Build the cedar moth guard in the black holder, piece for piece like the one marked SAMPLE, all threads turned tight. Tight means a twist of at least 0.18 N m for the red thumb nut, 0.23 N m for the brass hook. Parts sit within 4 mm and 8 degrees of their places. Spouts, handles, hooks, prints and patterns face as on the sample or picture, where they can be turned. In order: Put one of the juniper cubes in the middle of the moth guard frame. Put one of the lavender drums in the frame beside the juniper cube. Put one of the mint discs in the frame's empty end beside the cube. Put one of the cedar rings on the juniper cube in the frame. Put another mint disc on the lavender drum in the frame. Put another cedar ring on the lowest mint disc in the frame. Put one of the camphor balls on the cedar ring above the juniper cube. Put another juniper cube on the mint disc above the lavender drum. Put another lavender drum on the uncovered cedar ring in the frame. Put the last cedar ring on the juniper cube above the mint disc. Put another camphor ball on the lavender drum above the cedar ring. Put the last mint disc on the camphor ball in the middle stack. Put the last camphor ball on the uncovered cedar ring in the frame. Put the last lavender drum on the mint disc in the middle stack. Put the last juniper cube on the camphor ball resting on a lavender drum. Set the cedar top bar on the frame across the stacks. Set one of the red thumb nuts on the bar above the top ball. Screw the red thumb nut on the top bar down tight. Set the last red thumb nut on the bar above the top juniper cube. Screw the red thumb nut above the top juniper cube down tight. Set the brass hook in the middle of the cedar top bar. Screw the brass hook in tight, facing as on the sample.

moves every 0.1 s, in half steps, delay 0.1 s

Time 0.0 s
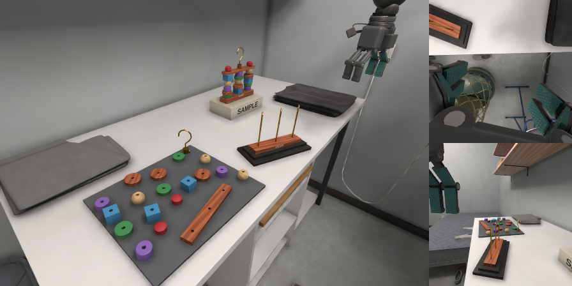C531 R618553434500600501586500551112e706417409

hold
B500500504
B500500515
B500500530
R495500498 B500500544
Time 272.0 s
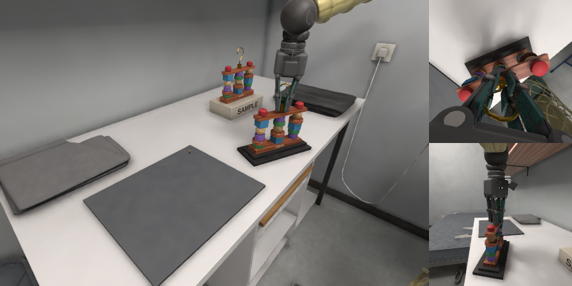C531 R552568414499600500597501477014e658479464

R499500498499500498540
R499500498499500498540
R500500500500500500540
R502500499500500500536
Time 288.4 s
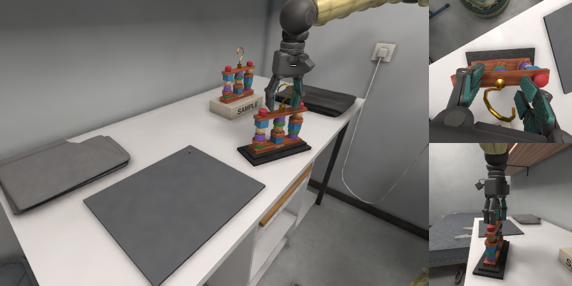C531 R553568414500600500404500471067e659489467

R498498501501394502500e501506502
R499498498500396500466
R502500499498396501500e504510502
R502500499498404501500
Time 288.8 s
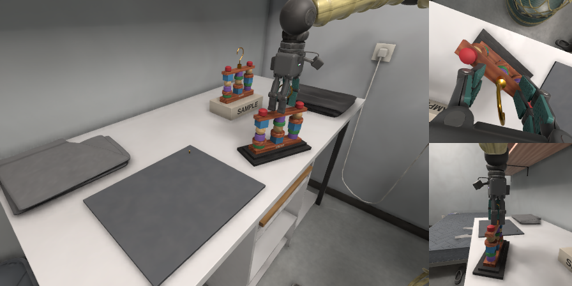C531 R552568414500600500453500412043e659490467

R500500500500442500500
R499498498
hold
R500500497500500500475
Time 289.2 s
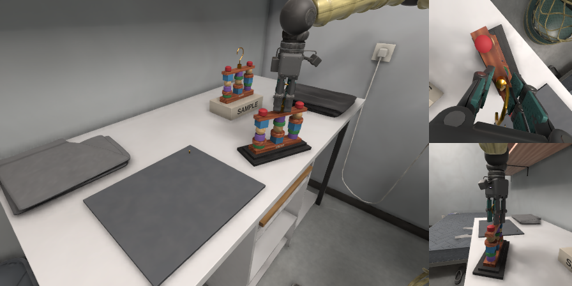C531 R552568414500600500477500403033e659490467

hold
hold
hold
R500500500500510500500e501506502
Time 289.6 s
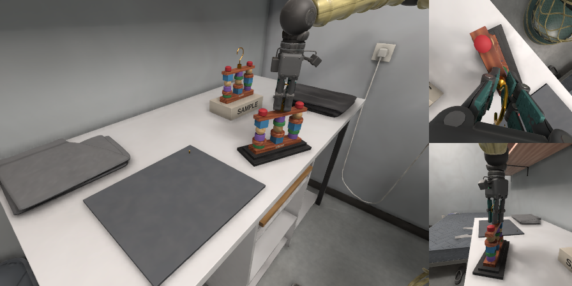C531 R552568414500600500477500403014e659490467

R500500500500548500500e500502500
R500500500500586500500
R500500500500604500500e502494499
R500500500502604499500
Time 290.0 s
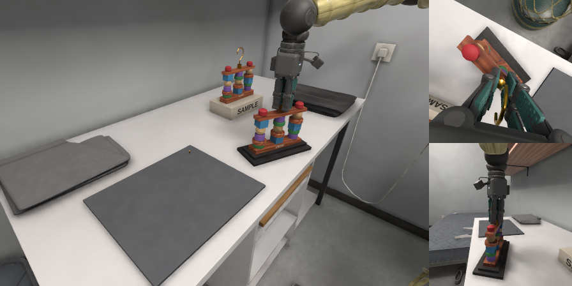C531 R552568414500600500431500428014e659489467

R500500500502604499500e497500500
R500500500502606499500
R500500500502606499500
R500500500502606499500e499490498
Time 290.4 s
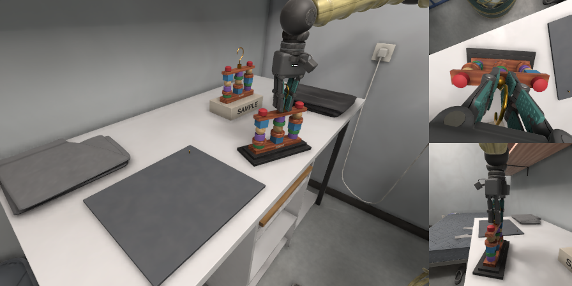C531 R552568414499600500400499498014e659488467

R502500499502606499500
R502500499502604499500e496494498
R500500500500604497500
R500500500499606498500e495494497
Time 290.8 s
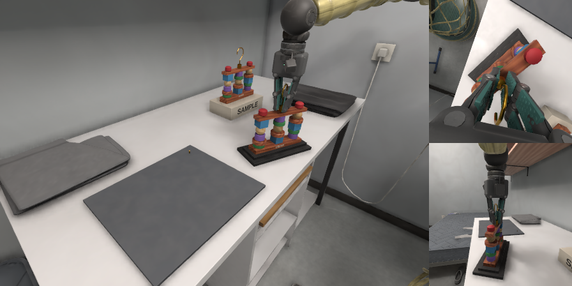C531 R552568414499600500427500569014e659486467

R500500500500606497500
R500500497502606499500e496492498
R500500497502606499500
R502500499499606498500e497494497
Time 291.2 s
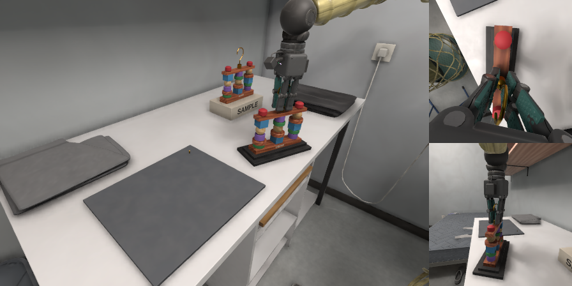C531 R552568414499600500498500600014e658484466

R500500500499604498500
R500500500499606498500e497494497
R500500500499606498500
R500500497500606500500e499494498
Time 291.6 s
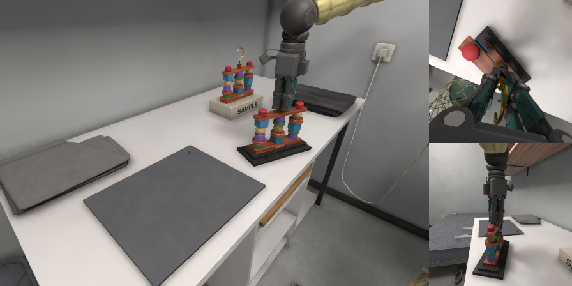C531 R552568415500600500569500572014e658482465

R500502497502604499500
R500500500499606498500e497492497
R500500500499606498500
R502502499500596500500e497494497
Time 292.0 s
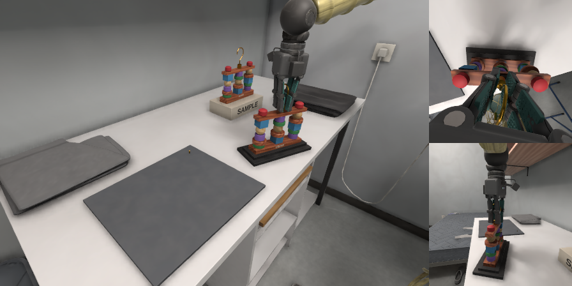C531 R552568414500600500600500502014e658480465

R500502497500558500500
hold
R500500500499502498500
hold
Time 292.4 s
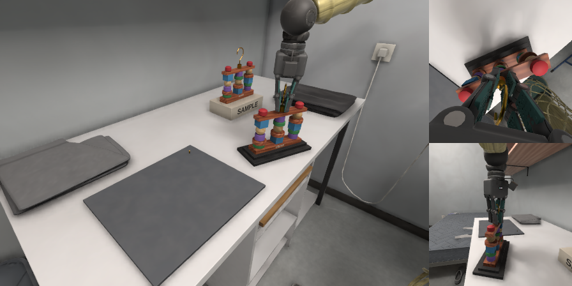C531 R552568414499600500597501476014e658480465

hold
R499502498500500500540
R499502498500500500540
R500500500499498498540
R500498500499498498531
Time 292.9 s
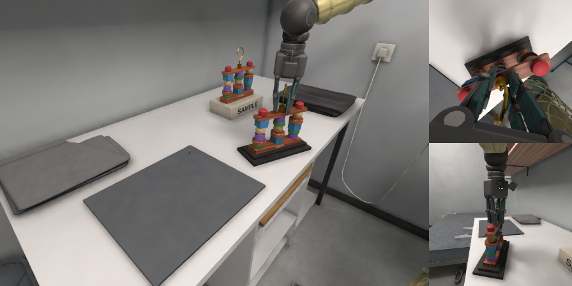C531 R552569414499600500597501476048e658480465

R500498497500500500500
hold
R499500498500490500500
R500500500500452500500e501506502
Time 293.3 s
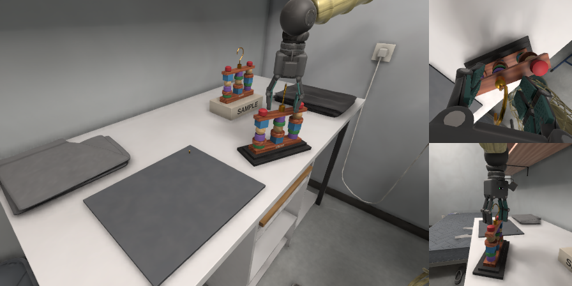C531 R552568414500600500597500478066e657480465

R500500500500414500500
R500498500500398500500e504512505
R499498498500396500500
R502500499500394500500e504512505
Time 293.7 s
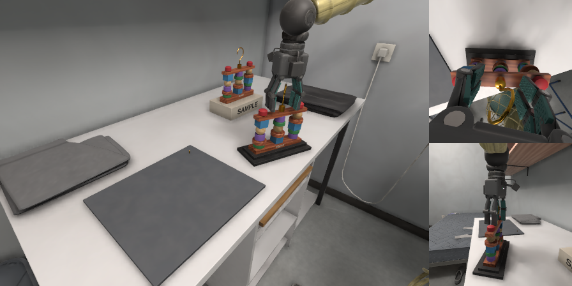C531 R552568414500600500592500538066e658482465

R500500500500394500500
R500500500498396501500e503512503
R499500498498396501500
R500500497500394500500e504512505
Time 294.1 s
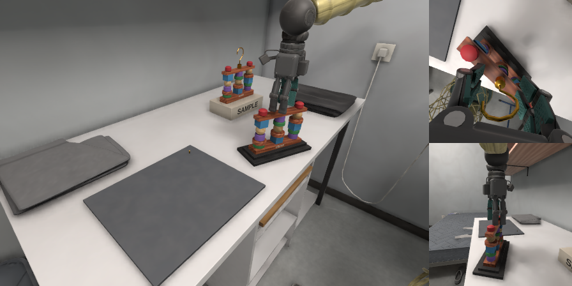C531 R552568414500600499538500592066e658484466

R500498497501394502500
R500500500500394500500e503510503
R500498500500396500500
R499500498500396500500e500510503
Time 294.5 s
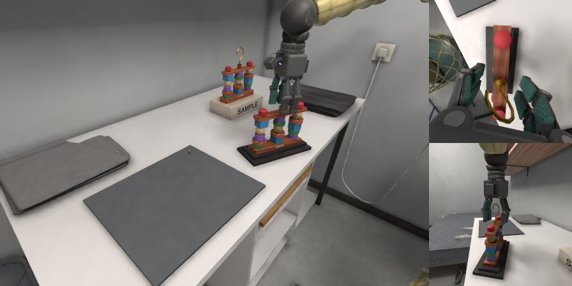C531 R553568414500600500461500592066e658486466

R499500498500396500500
R500500500500396500500e503510503
R500498500498396501500
R500500497498394501500
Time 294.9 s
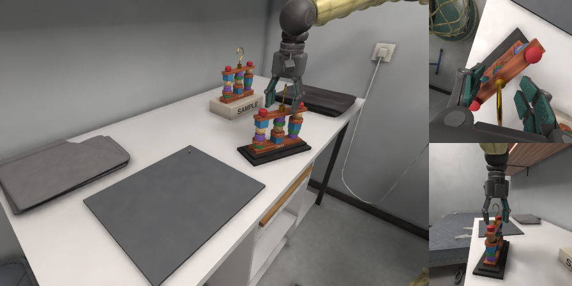C531 R552568414500600500408500538066e659487467

R500500497500394500500e503506503
R499498498500396500500
R500500500500396500500e503512503
R500498500498394501500
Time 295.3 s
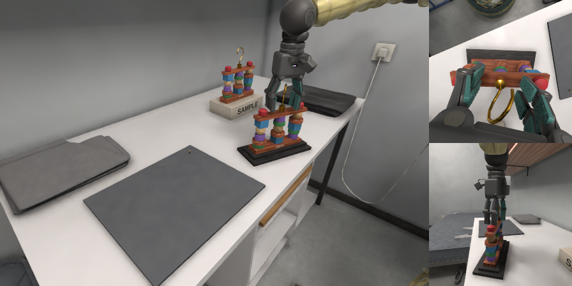C531 R552568414500600500408500462066e658489467

R500500500498394501500
R500498500501396502500e501508502
R500500497501406502500
R500500497500442500500
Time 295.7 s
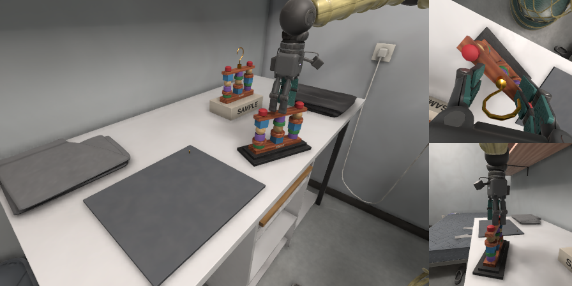C531 R552568414500600500461500408066e659490467

hold
hold
R500500500500502500460
R500500500500500500460
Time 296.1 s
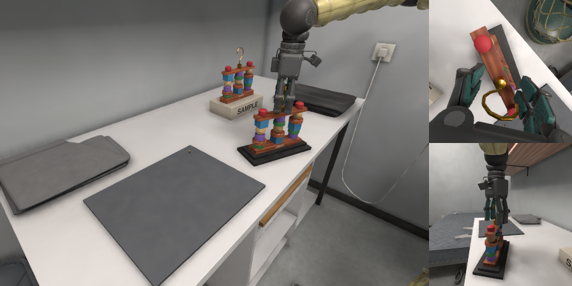C531 R552568414500600500477500403066e659490467

R500500500500500500460
R499500498500500500460
R499498498500500500482
hold
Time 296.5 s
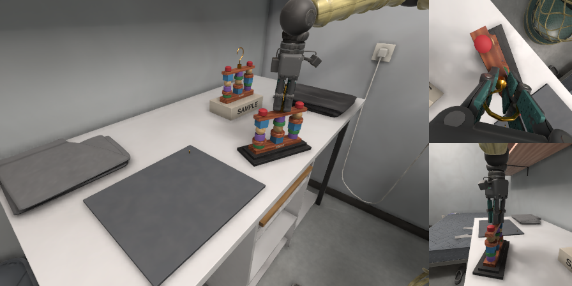C531 R552568414500600500477500403015e659490467

hold
R502498499500528500500
R502498499500570500500e499500498
R502498499500598500500
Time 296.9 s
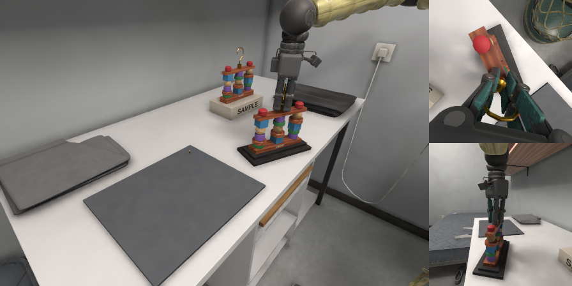C531 R552568414500600500463500407014e659490467

R500500500500604500500e499496498
R499500498502604499500
R500500497502604499500e497498500
R502498499500606500500
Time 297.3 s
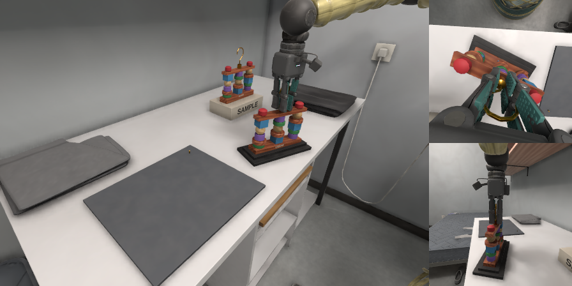C531 R552568414500600500409500459014e659489467

R500498500499606498500
R500500500499606498500e497492497
R500500497502604499500
R502500499502606499500e499494498
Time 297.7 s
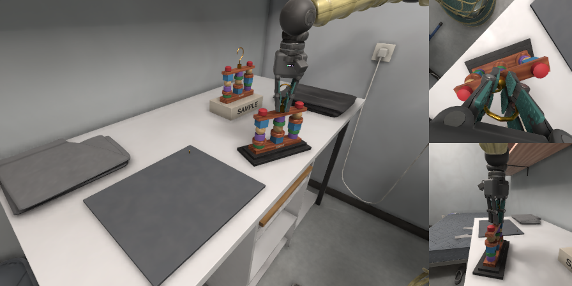C531 R552568414500600500407500536014e659487467

R500500500500606500500
R500500500499606498500e499494498
R500500500500604497500
R502500499502604499500e496494498
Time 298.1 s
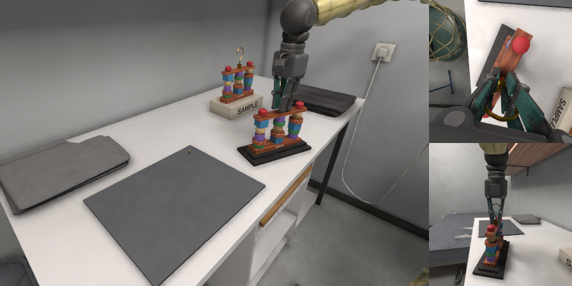C531 R552568414500600500451500587014e659486466

R500500497502606499500
R502500499499606498500e497492497
R500500500499604498500e499494498
R500500500499604498500
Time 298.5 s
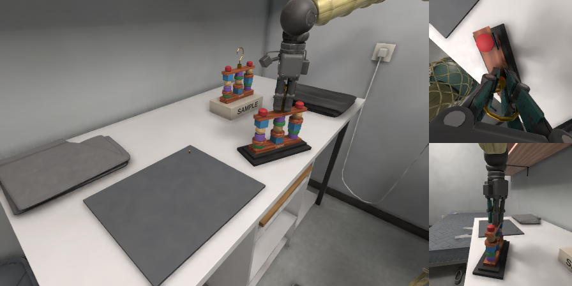C531 R552568414499600500536500593014e658484466

R500500500500606500500e497492497
R500500497502606499500
R500500497502606499500e499490498
R500500500499606498500
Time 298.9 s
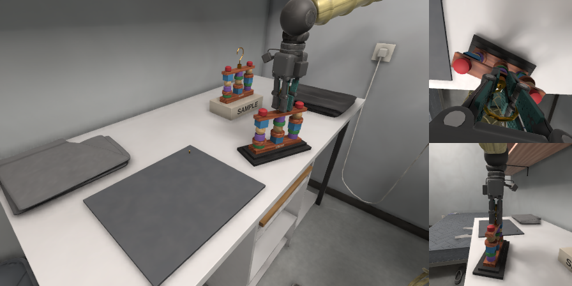C531 R552569414499600500591500541014e658481465

R500500500499604498500e499494498
R500500500499578498500
R500500497500538500500
hold
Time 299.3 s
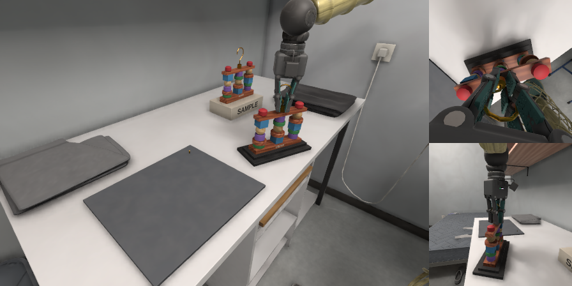C531 R552569414499600500598500481014e658480465

hold
R500500500499498498540
R500500500499498498540
R500500500500500500540
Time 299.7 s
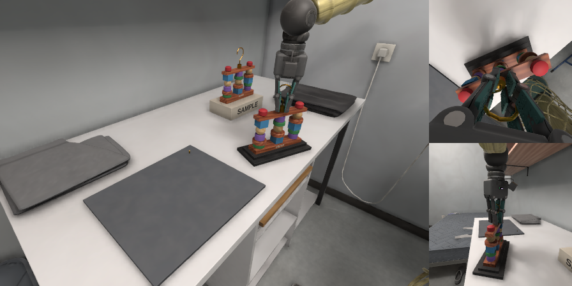C531 R552569414500600500597500477018e658480465

R499500498500500500540
hold
hold
hold
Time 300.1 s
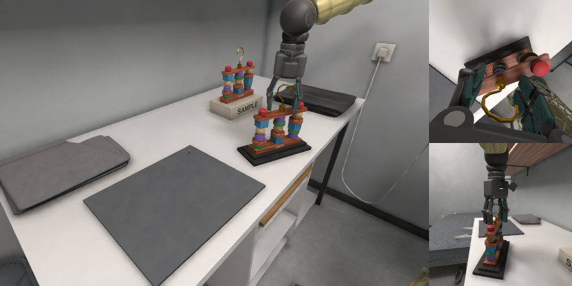C531 R552569414500600500597500477066e657480465

R500498500500474500500
R500498500500430500500e503510503
R502498499500402500500
R502500499500396500500e503512503
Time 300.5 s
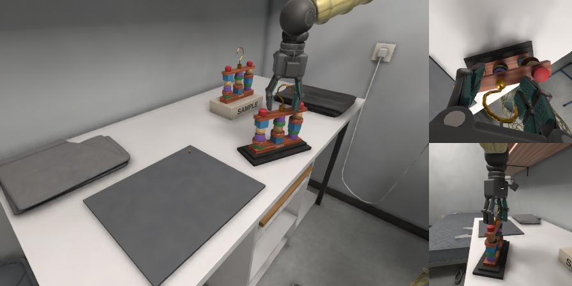C531 R552568414500600500599500511066e658481465

R499500498500396500500
R499500498500394500500e501512504
R499498498500396500500
R502500499498396501500e501510502
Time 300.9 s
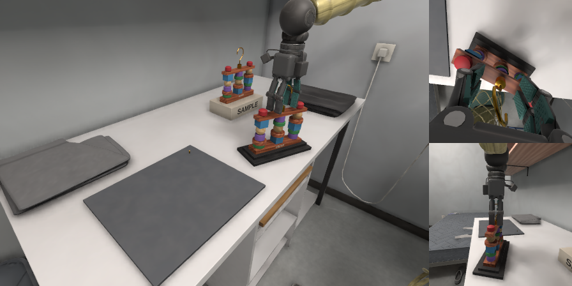C531 R552568414500600500563500578066e658483466

R500500500498396501500
R500500500500394500500e503512503
R499498498500394500500
R500500497500396500500e504512505
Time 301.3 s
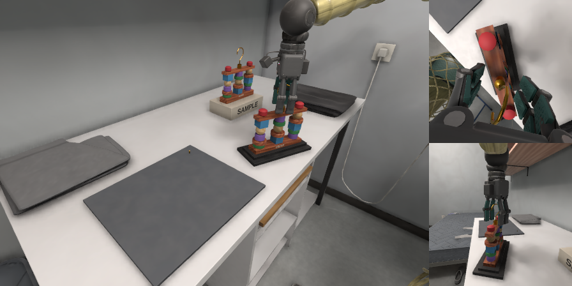C531 R552569414500600500490500599066e658485466

R502498499500396500500
R500500500500394500500e504510505
R499500498498394501500
R499500498498396501500
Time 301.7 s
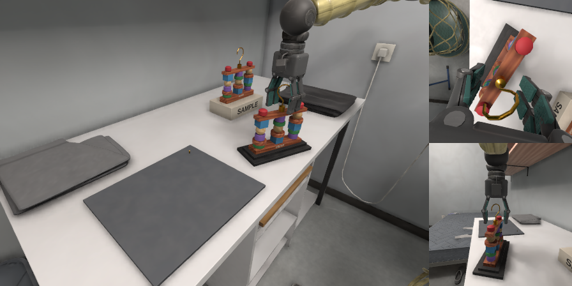C531 R553568414500600500429500571066e658487467

R499498498500396500500e503506503
R500498500501394502500
R500500500500394500500e503512503
R502500499500394500500
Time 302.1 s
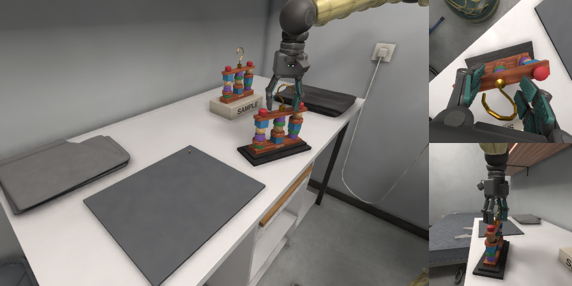C531 R552568414500600500400500500066e659488467

R500500497500396500500
R499498498498396501467e501508502
R500498500498396501500
R500500500500396500500e503510503
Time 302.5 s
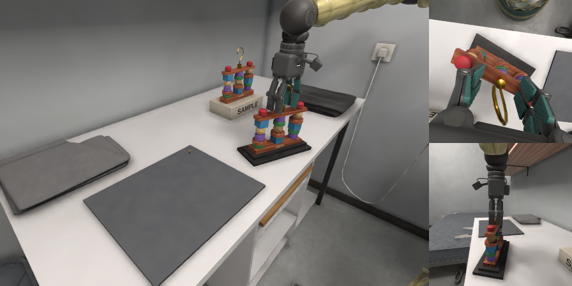C531 R552568414500600500437500423052e659490467

R500500500500422500500
R499500498500464500500
hold
R500500497500500500474
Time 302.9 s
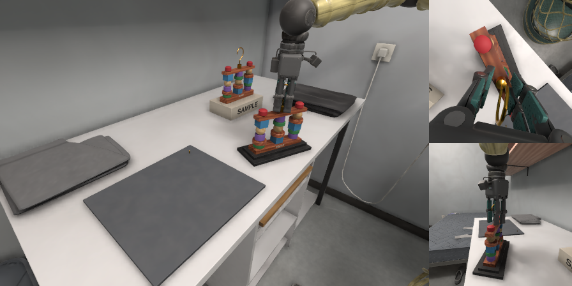C531 R552568414500600500477500403033e659491467

R500500497500500500500
hold
R500498500
hold
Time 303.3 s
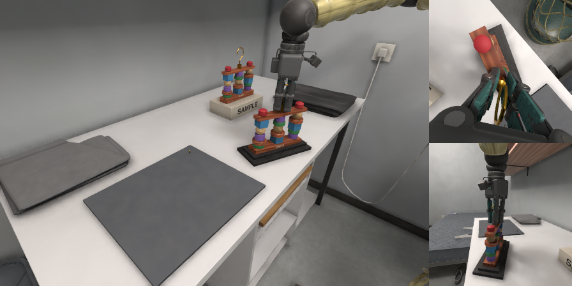C531 R552569414500600500477500403014e659491467

R500498500500528500500
R500498500500570500500e499496498
R502500499500596500500
R500500497502604499500e497498500
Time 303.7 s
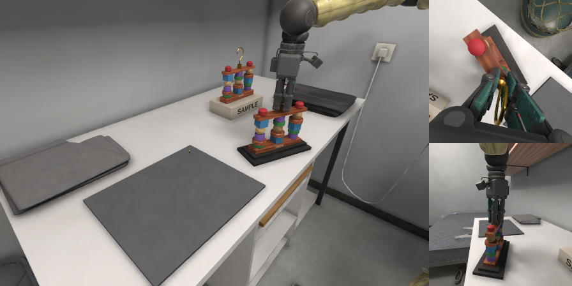C531 R552569414500600500454500411014e659490467

R500500497502606499500
R500498500500604500500
R500498500500606500500e497492497
R500500500502606499500
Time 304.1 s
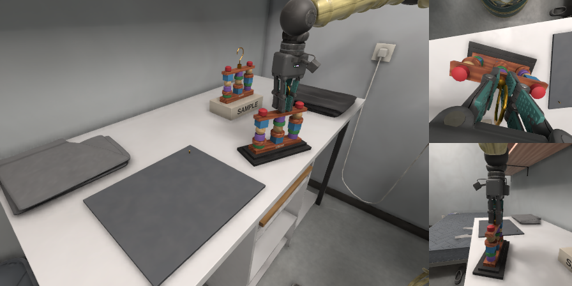C531 R552569414499600500402499478014e659488467

R500500500502606499500e500494500
R500500500502604499500
R502500499500604497500e496494498
R502500499500606497500
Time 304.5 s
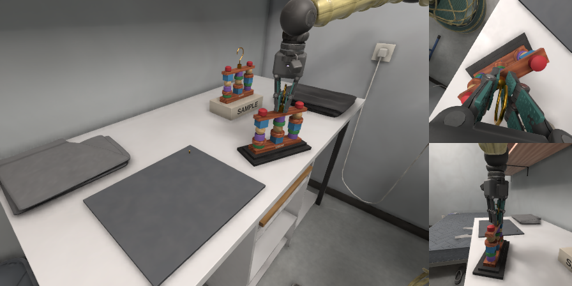C531 R552569414499600500411499545014e659487467

R502500499500606497500e499490498
R502500499500604497500
R502500499500606497500e496494498
R500500500500606497500
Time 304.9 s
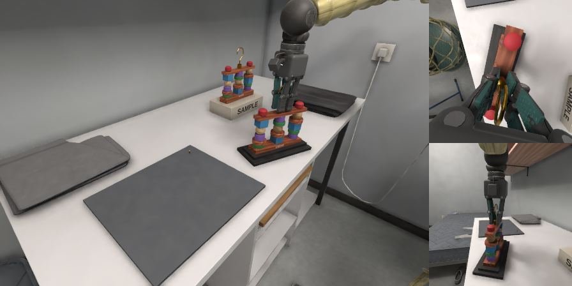C531 R552569414499600500469500595014e658485466

R500500500499606498500e495494497
R500500497500606497500
R500500497502604499500e496494498
R502500499500604500500
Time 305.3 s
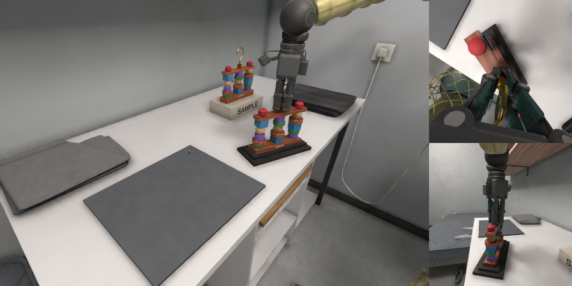C531 R552569414500600500554500584014e658483466

R500500500499606498500e497492497
R500500500500606497500
R500500500502606499500e499492498
R499500498502604499500
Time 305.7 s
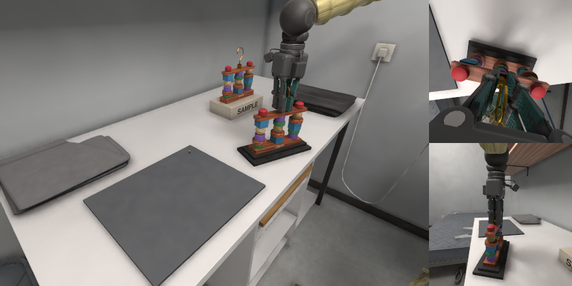C531 R552569414500600500595500531014e658481465

R500500500500578500500
R500500500500536500500
hold
hold
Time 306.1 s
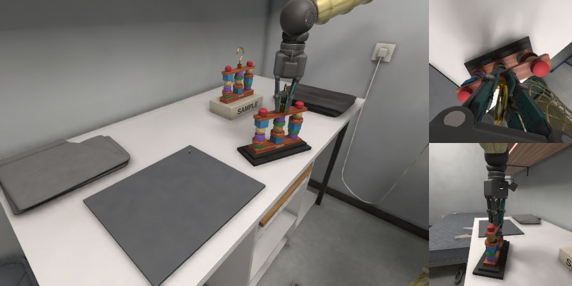C531 R552569414500600500597500477014e658480465

R499500498500500500540
R499500498500500500540
R500500500500500500540
R500500500500500500540
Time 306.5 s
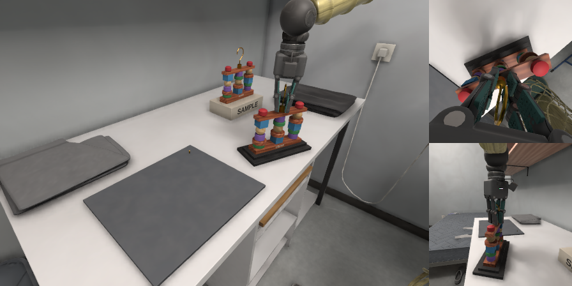C531 R552569414500600500597500477038e658480465

hold
R500498497
hold
R499500498500472500500e500508503
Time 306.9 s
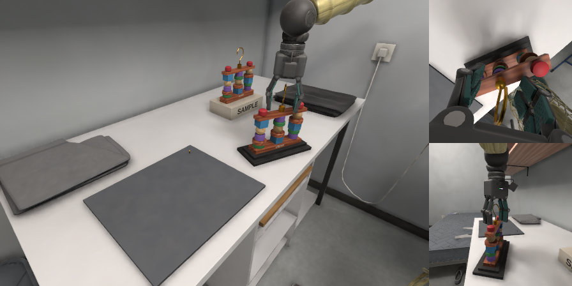C531 R552569414499600500597500477066e658480465

R500500500500430500500
R500500500500404500500e500512503
R502500499500396500500
R502500499500396500500e503512503
